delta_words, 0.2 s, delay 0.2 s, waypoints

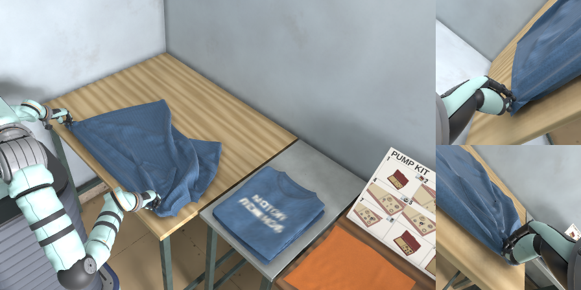R -180 1139 854, 14 98 13, 71 -19 68, 0, tips 11 36 103, 16 48 104, 4 49 105. L -593 1140 1277, 10 98 16, -55 19 -82, 0, tips 13 -50 97, 20 -51 106, 4 -37 101. Base. Camera 1174, 3 69 72, 100 -5 0

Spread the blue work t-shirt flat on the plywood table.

R left 12 down 11 near 11 tipnear 2 tipleft 2t506526485i501481491m500490495 L left 11 down 13 near 11 tipnear 2 tipleft 1t503488492i496525488m500501499 B499500500
